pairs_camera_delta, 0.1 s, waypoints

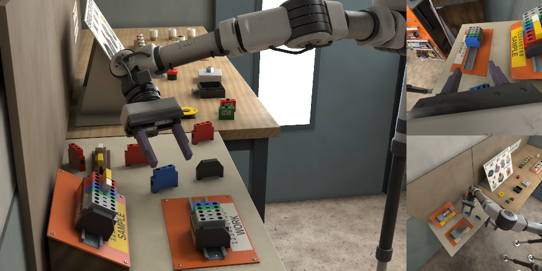R -62 39 1111, 40 79 -47, -88 18 -45, 61. Base. Camera 539, 1 -93 -38

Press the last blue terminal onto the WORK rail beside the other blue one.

position x=-26 y=-11 z=+40 rotation rx=+0.1 ry=-4.0 rz=-1.4 | base forward=+0 left=+0 turn_left=+0.0
